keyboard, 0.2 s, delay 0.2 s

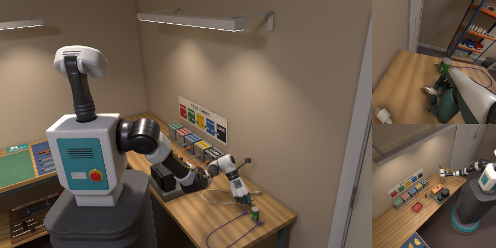R 248 978 1173, 30 95 6, 18 0 -98, 2, tips 18 34 106, 18 59 108, 7 44 64, -10 41 57, -22 41 51. Base. Camera 997, -3 41 91, 100 6 0

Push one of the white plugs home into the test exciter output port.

> r7 w3 q2 l1 x2 thumb 0 2 -1 index 1 -1 -1
